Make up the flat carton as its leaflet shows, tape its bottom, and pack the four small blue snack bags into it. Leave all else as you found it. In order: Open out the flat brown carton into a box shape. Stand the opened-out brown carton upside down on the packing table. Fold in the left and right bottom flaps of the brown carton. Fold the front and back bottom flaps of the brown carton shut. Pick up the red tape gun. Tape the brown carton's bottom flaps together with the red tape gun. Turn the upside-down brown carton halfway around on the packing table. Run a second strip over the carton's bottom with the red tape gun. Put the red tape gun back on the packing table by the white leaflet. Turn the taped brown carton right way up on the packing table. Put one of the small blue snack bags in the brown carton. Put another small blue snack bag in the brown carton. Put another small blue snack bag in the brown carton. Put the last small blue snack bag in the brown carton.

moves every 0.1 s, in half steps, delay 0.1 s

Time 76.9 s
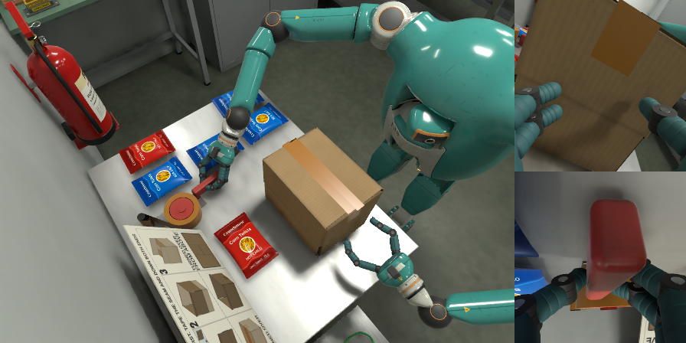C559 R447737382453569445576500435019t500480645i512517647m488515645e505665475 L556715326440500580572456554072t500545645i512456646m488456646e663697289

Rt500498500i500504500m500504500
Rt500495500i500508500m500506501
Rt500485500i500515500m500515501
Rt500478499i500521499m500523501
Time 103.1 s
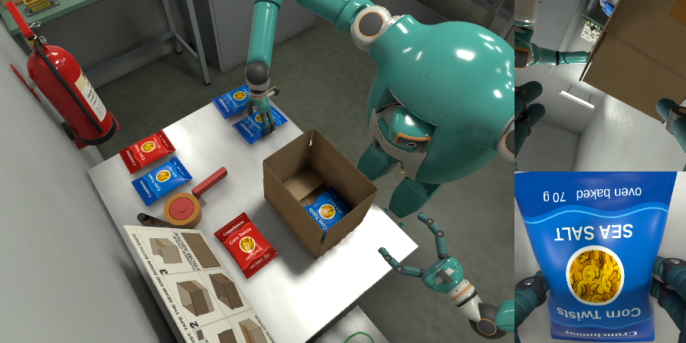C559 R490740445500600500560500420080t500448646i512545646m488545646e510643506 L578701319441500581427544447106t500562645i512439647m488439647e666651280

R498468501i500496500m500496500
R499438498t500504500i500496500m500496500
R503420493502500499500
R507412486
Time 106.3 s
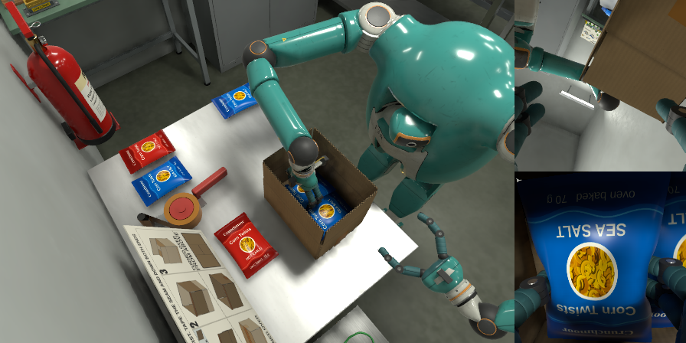C559 R522733368507600505559500419073t500451646i512541646m488541646e493660434 L578701319441500581427544447106t500562645i512439647m488439647e666651280

R500526500
Ri500499500
R500502500
hold
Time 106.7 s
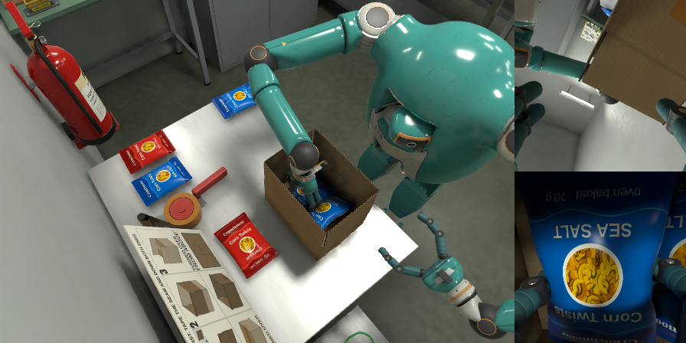C559 R522736368506600504559500419073t500451646i512541646m488541646e493662434 L578701319441500581427544447106t500562645i512439647m488439647e666651280

hold
hold
hold
Ri500499500
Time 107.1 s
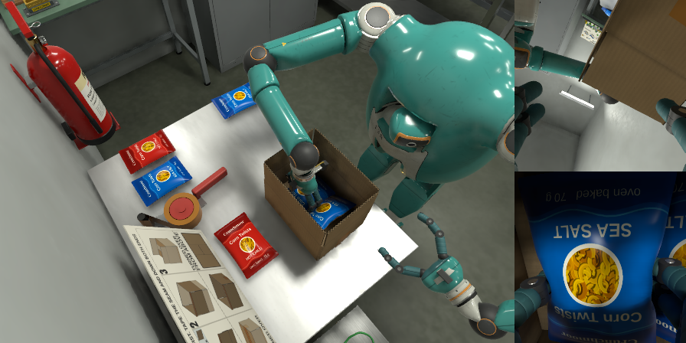C559 R522736368506600504559500419073t500451646i512541646m488541646e493662434 L578701319441500581427544447106t500562645i512439647m488439647e666651280

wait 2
Rt500501500
Rt500497500i500505501m500506501
Rt500491500i500514501m500515501
Rt500488500i500518500m500519500
Rt500490500i500517499m500517499
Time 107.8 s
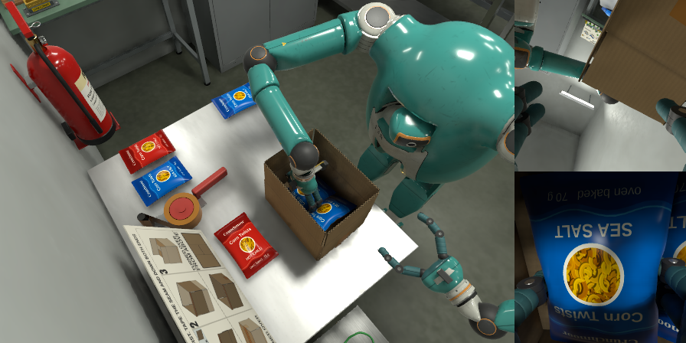C559 R522736368506600504559500419092t500443646i512552647m488552648e493662434 L578701319441500581427544447106t500562645i512439647m488439647e666651280

Rt500494500i500513499m500512499
Rt500496499i500510498m500509498
Rt500498499i500508498m500507498
Rt500499499
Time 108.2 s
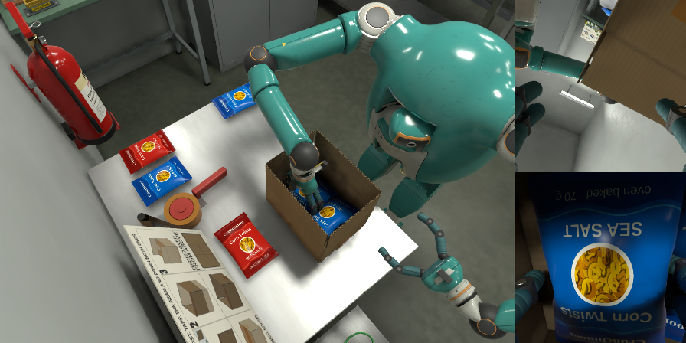C559 R522736368505600504559500419107t500438646i512562646m488562646e493662434 L578701319441500581427544447106t500562645i512439647m488439647e666651280

hold
hold
Ri500502500m500502500
Rm500501500
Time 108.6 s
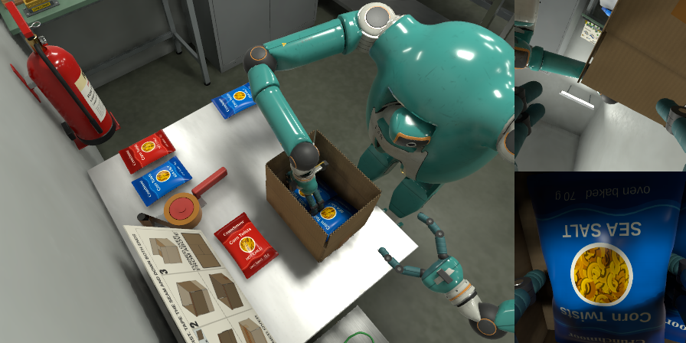C559 R522736368506600504559500419107t500439645i512564646m488564646e493662434 L578701319441500581427544447106t500562645i512439647m488439647e666651280

Ri500501500
Rt500497500i500501500m500500499
Ri500501500m500499500
R500486500i500499500
R501448502t500497499
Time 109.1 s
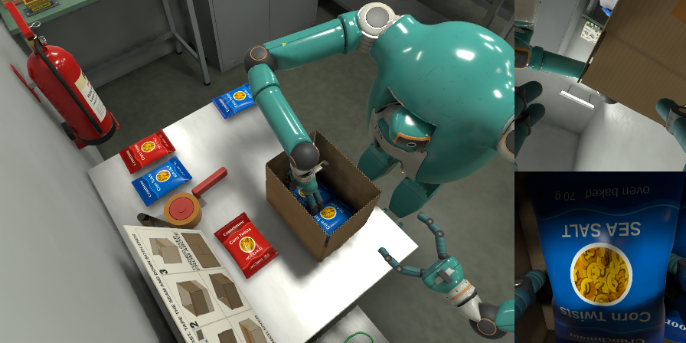C559 R522736368506600504559500419106t500439646i512562647m488562646e493662434 L578701319441500581427544447106t500562645i512439647m488439647e666651280

R502412503502500499500
R503398505i500499500m500499500
R504396502
R504388499t500499500e502434499
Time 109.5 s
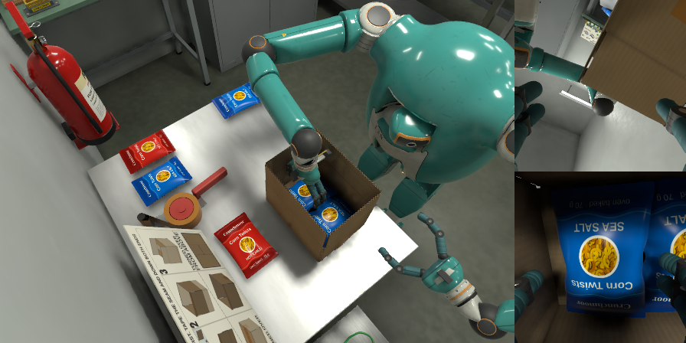C559 R523717369506600505559500419107t500437645i512561646m488562646e492651435 L578701319441500581427543447106t500562645i512439647m488439647e666651280

R505382497498500501500t500501500e506428498
R503382501498500504500
R494394516
R472432559501502502500
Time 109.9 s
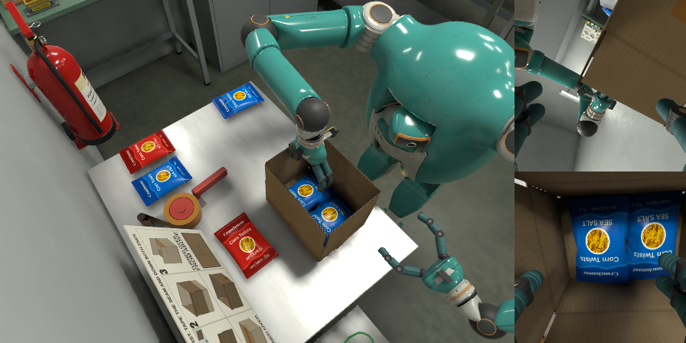C559 R523692369504600503559500419107t500437645i512561646m488561646e493637437 L578701319441500581427543447106t500562645i512439647m488439647e666651280

R455462595
R449472611498502501500
R447474612498504501500e509486629
R448480609501504502500e520484624
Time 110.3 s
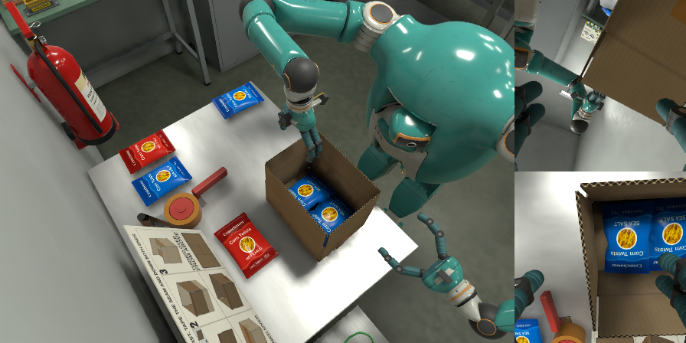C559 R514682389503600502557500418106t500438645i512561646m488561646e493633463 L577701319441500581427544447106t500562645i512439647m488439647e666651280

R448488609e530490622
R447498612501502502500e542492621
R447504612501504502500
R447508612
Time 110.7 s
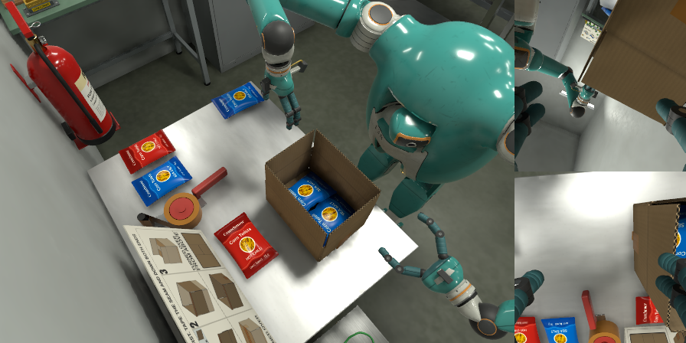C559 R502680414502600501555500417106t500438645i512561646m488561646e502632490 L578701319441500581427544447106t500562645i512439647m488439647e666651280

R448510609501504502500
R450522605
R452536601501502502500
R454546598499502503500
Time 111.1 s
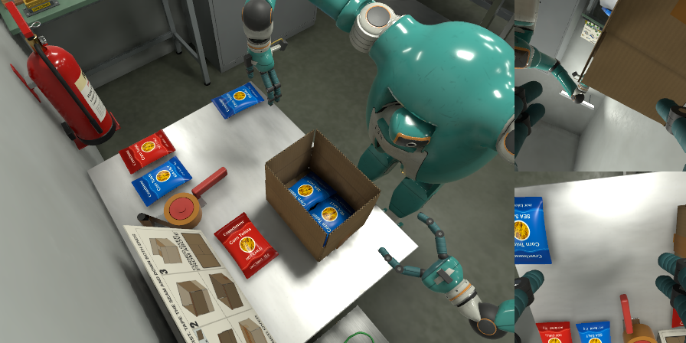C559 R491684437502600501553500415106t500438645i512561646m488561646e516630508 L578701319441500581427544447106t500562645i512439647m488439647e667651280

R455552595498504501500
R455554592
R459556587501502502500
R465562574
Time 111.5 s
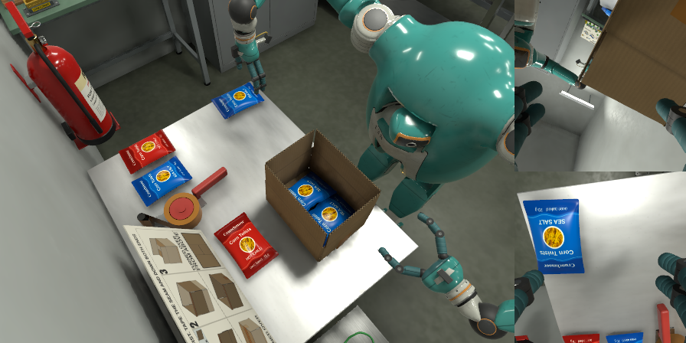C559 R481696458501600500552500414106t500438645i512561646m488561646e527627516 L578701319441500581427544447106t500562645i512439647m488439647e666651280

R470568563499502503500
R472570559
R477560552
R486534529
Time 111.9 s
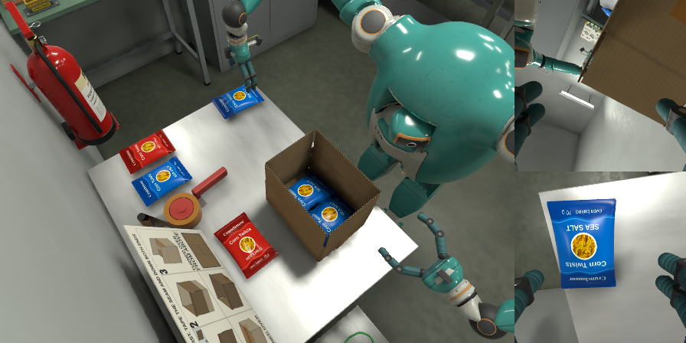C559 R475710472500600500551500414106t500438645i512561646m488561646e528627517 L578701319441500581427544447106t500562645i512439647m488439647e666651280

hold
hold
hold
hold
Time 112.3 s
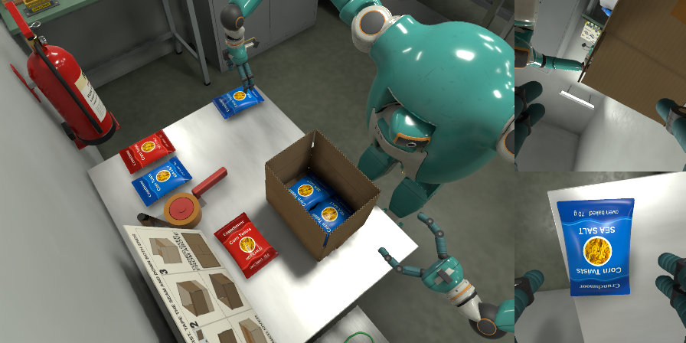C559 R474713474500600500551500414106t500438645i512561646m488561646e528627517 L578701319441500581427544447106t500562645i512439647m488439647e666651280

R493532500500502500500t500495500i500505500m500505500
R484562498t500491500i500509500m500509500
R482576498
R482572498500502500500
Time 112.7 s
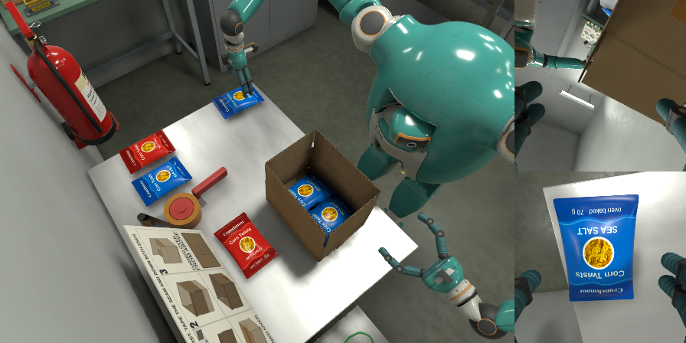C559 R472722474500600500550500413120t500431645i512568646m488568646e523631514 L578701319441500581427544447106t500562645i512439647m488439647e666651280

R487564499
R493558500
R497552499
R499546498
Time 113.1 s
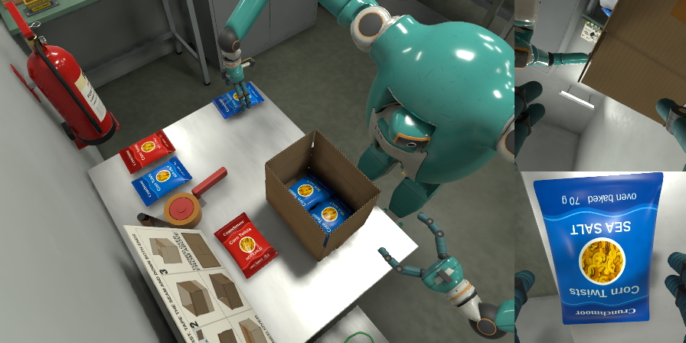C559 R469736474500600500549500413125t500428645i512570646m488570646e517637512 L578701319441500581427544447106t500562645i512439647m488439647e666651280

R502528499
R500508500
hold
hold
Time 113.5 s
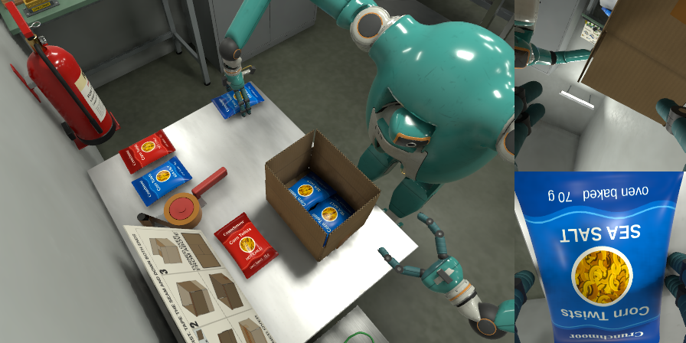C559 R469740474500600500549500413125t500428645i512570646m488570646e516638511 L578701319441500581427544447106t500562645i512439647m488439647e666651280

R500500500t500506500i500495500m500494500
Rt500514500i500487500m500487500
Ri500488500m500487500
Rt500509500i500488500m500487500
Rt500505500i500487500m500487500
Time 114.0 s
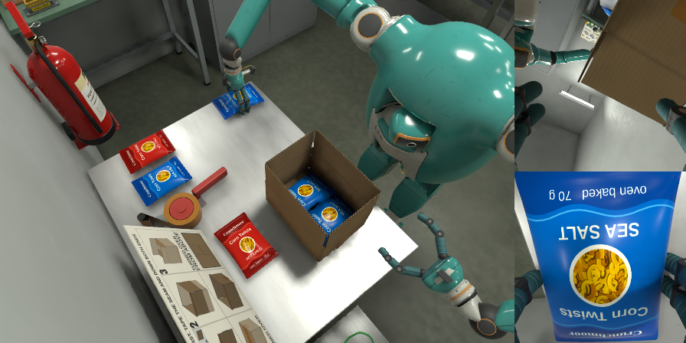C559 R469740474500600500549500413100t500441645i512559646m488558646e516638511 L578701319441500581427544447106t500562645i512439647m488439647e666651280

Rt500504500i500488500m500494500
Rt500505500i500494500m500494500
Rt500507500i500495500
Rt500499501i500497501
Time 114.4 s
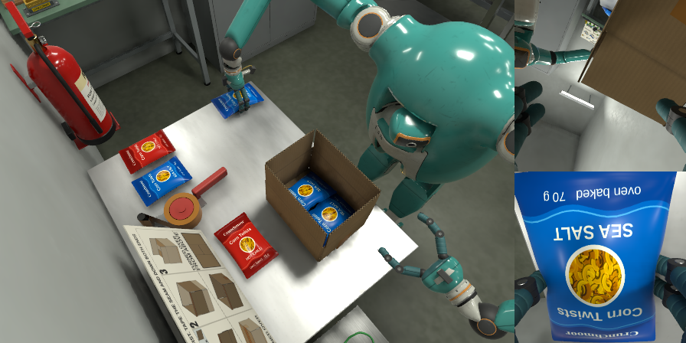C559 R469740474500600500549500413087t500446645i512550646m488550646e516638511 L578701319441500581427544447106t500562645i512439647m488439647e666651280

Rt500501501i500494501m500495501
Ri500493501m500494501
Rt500503500
R498496501t500503500i500494500m500496500
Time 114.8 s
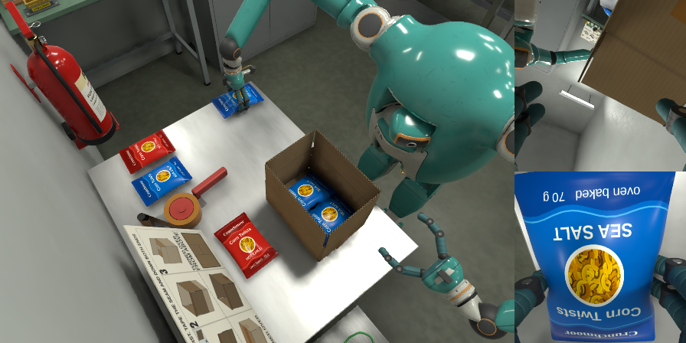C559 R469740474500600500549500413084t500446646i512547647m488546647e516638511 L578701319441500581427544447106t500562645i512439647m488439647e666651280

R498468501t500504500m500496500
R501436497t500504500i500496500m500496500
R508418487t500504500i500496500m500496500
R516414473502498499500t500504500i500495500m500496500
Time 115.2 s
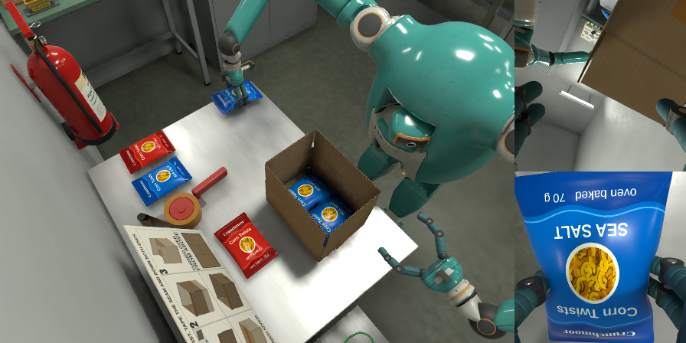C559 R469731474500600500549500413078t500448646i512543647m488543647e520633513 L577701319441500581427544447106t500562645i512439647m488439647e666651280

R524410453502498496500
R532406436502498496500
R537406430502498496500
R539408429502498496500
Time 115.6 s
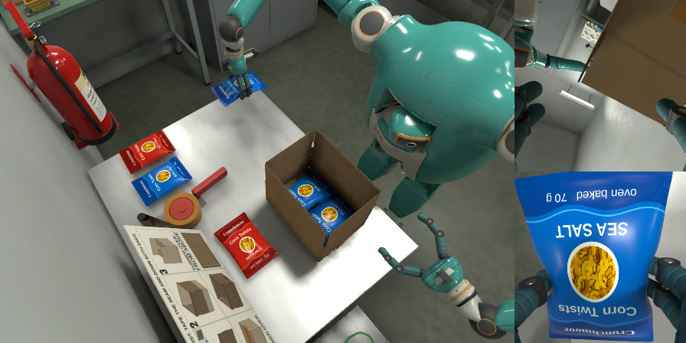C559 R475711462501600502551501414075t500449646i512541647m488541647e522630513 L577701319441500581427544447106t500562645i512439647m488439647e666651280

R541418420501496494500
R547430411503496493500
R553444400e448508451
R556454393502498496500t500502500
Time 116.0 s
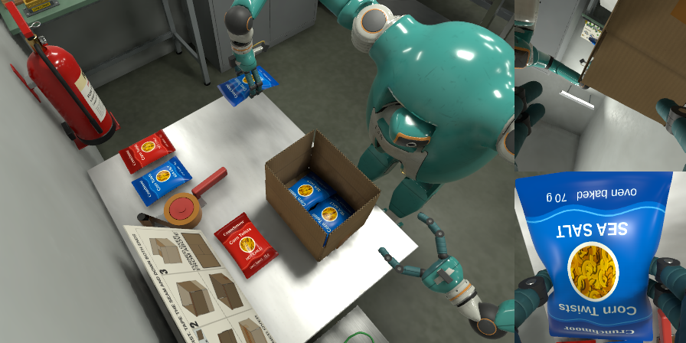C559 R485694444505600504553501415074t500449646i512540647m488541647e514631507 L578701319441500581427544447106t500562645i512439647m488439647e666651280

R559454386502498496500
R558458389501498494500
R558460389501496494500
R558460389502496496500e449494390
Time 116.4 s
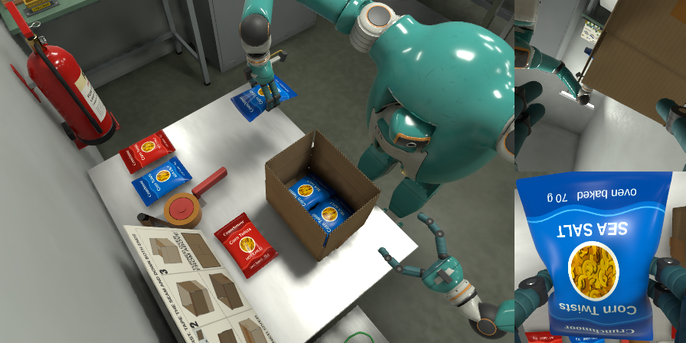C559 R498684420507600505554501416074t500449646i512540647m488541647e500633487 L577701319441500581427544447106t500562645i512439647m488439647e666651280

R560468388502498496500e459488381
R562478387501498494500e469492374
R561482385501498494500e480492369
R561484385501498494500e491494371
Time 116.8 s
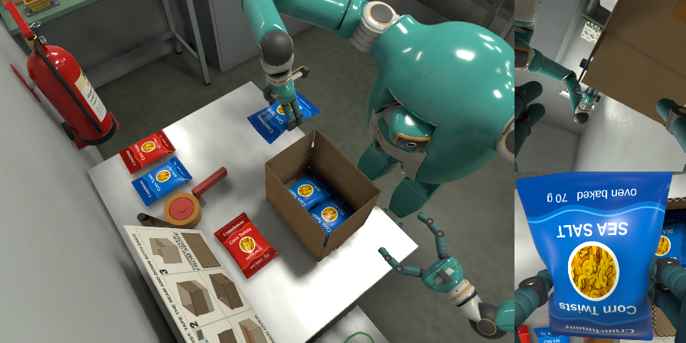C559 R511678395510599508556501417074t500449646i512540647m488541647e493631460 L578701319441500581427544447106t500562645i512439647m488439647e666651280

R560492391501498497500e504494375
R556504396501498497500e512498384
R553514400501498497500e519504391
R555520401501498497500e526508394
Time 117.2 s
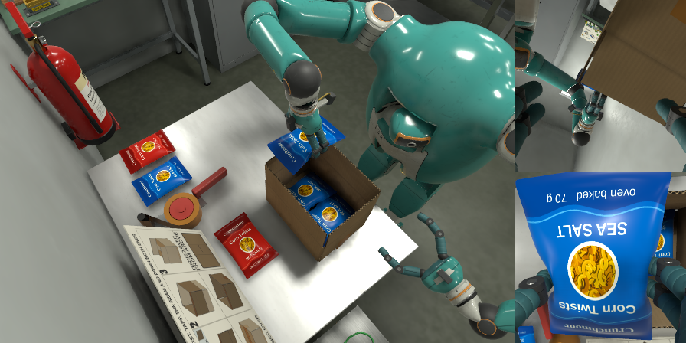C559 R524677372513599510557501418074t500449646i512540647m488541647e496630433 L578701319441500581427544447106t500562645i512439647m488439647e666651280

R553518402499498498500e533508399
R548526410499498498500e536514409
R531552441e521526445
R510584479e499544481
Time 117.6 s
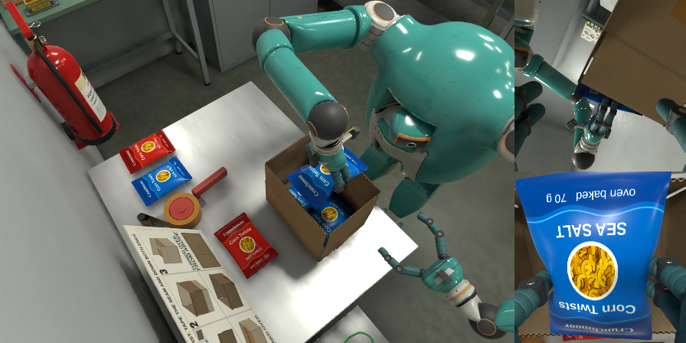C559 R535683351514598511558501419074t500450646i512540647m488541647e503634414 L578700319441500581427543447106t500562645i512439647m488439647e667651280

R500600500e487554499
R499602503e488554501
R500598500495500503500e492548503
R500592500493500507500
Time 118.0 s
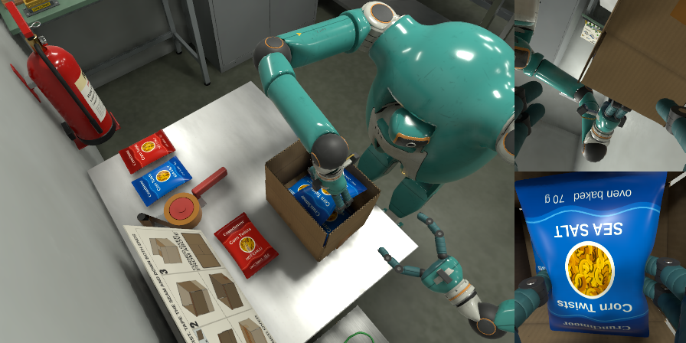C559 R535705351513599510558500419074t500450646i512540647m488541647e501645414 L577701319441500581427544447106t500562645i512439647m488439647e666651280

R501586502492500510500
R501580502494500509500
R501564502494500506500
R500550500496500505500
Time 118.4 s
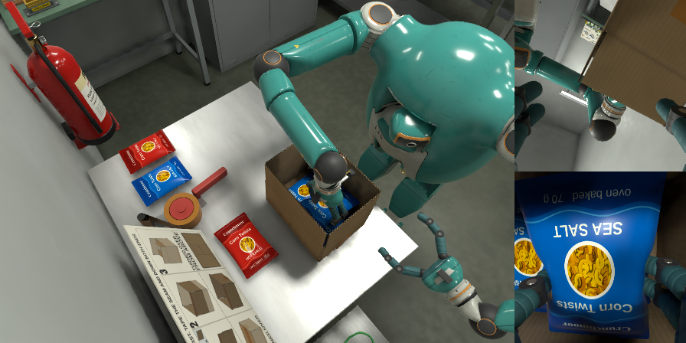C559 R535723351507600506558500419074t500450646i512540647m488541647e500654414 L577701319441500581427544447106t500562645i512439647m488439647e666651280

R500528500
hold
hold
hold
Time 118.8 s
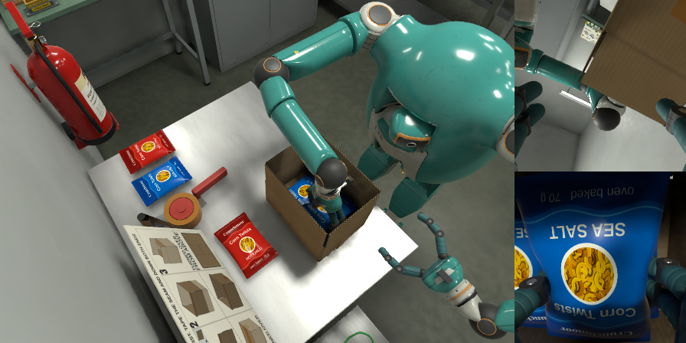C559 R535728351505600504558500419073t500450646i512540647m488541647e500656414 L578701319441500581427544447106t500562645i512439647m488439647e666651280

Rm500498500
hold
hold
hold
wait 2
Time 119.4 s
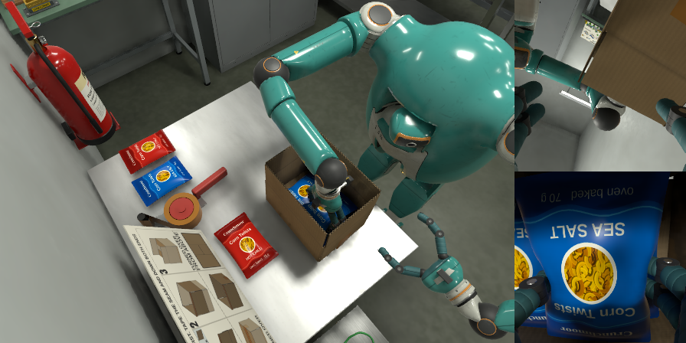C559 R535728351505600504558500419073t500450646i512540647m488540647e500656414 L578701319441500581427544447106t500562645i512439647m488439647e666651280

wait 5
Rt500499500i500504500m500504500
Rt500493500i500513500m500513500
Rt500489500i500519500m500519500
Rt500490500i500516500
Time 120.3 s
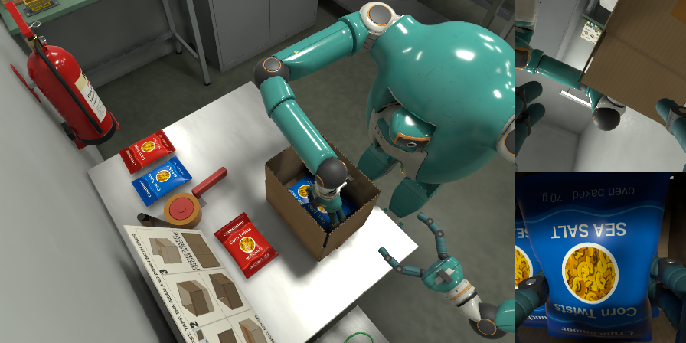C559 R535728351505600504558500419085t500446646i512548647m488548647e500656414 L578701319441500581427544447106t500562645i512439647m488439647e666651280

Ri500509499m500509499
hold
hold
hold
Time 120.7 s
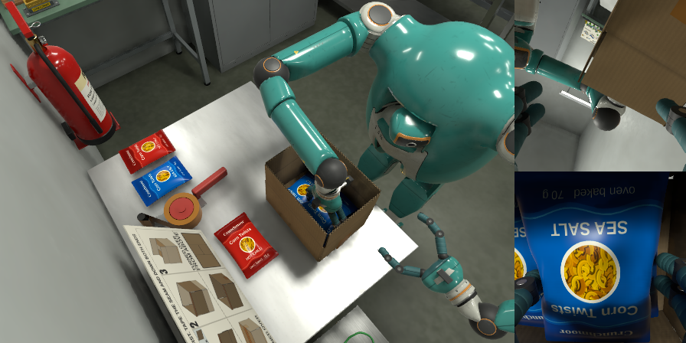C559 R535728351506600504558500419104t500438646i512560647m488560647e500656414 L578701319441500581427544447106t500562645i512439647m488439647e666651280

Rt500499499
hold
hold
hold
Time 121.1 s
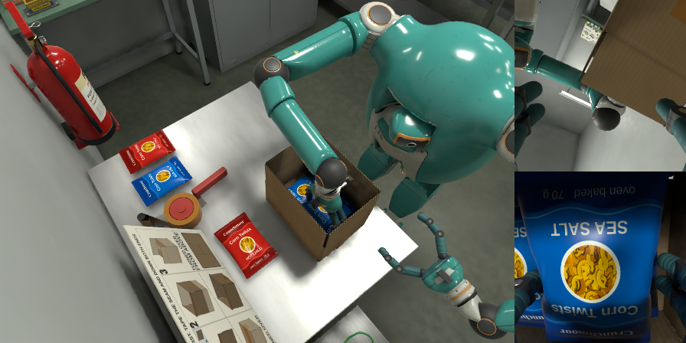C559 R535728351506600504558500419105t500438645i512560646m488560646e500656414 L578701319441500581427544447106t500562645i512439647m488439647e666651280

hold
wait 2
R500494500t500500501
R503456501e499470503
R505412504501500497500e497446507
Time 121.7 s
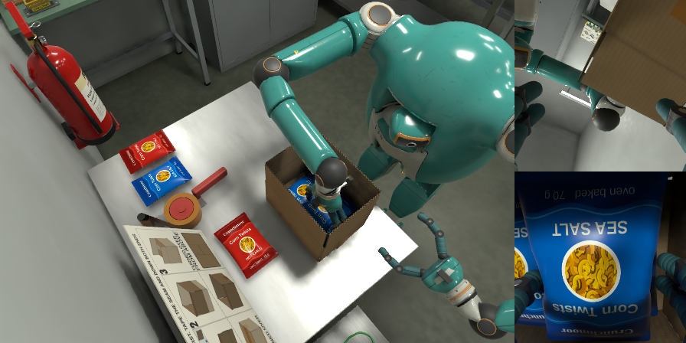C559 R535724351506600504558500419105t500438645i512560646m488560646e500653414 L577701319441500581427544447106t500562645i512439647m488439647e666651280

R502386506t500501500e497434509
R500380507501500502500e499432510
R497372507498500504500e505428511
R488378511498500504500e504432521
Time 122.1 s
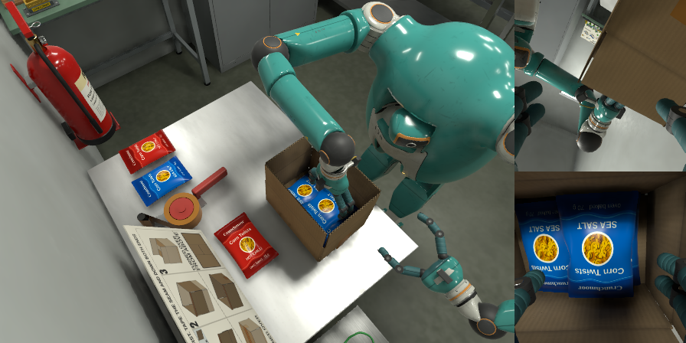C559 R535698352505600503558500419104t500439646i512560646m488560646e500638417 L577701319441500581427544447106t500562645i512439647m488439647e666651280

R449412524496500508500
R408450539492500513500
R388468548488500515500
R385472550489500517500
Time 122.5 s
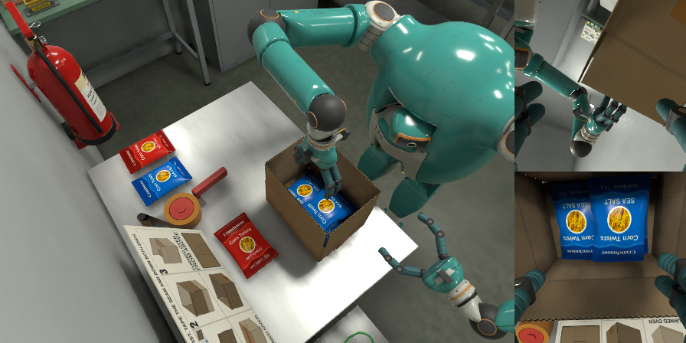C559 R518684359497600497558499419104t500439646i512560646m488560646e496631431 L577701319441500581427544447106t500562645i512439647m488439647e666651280

R385478550489500517500e485488589
R383484549489500517500
R382494550488500518500
R381504552488500518500
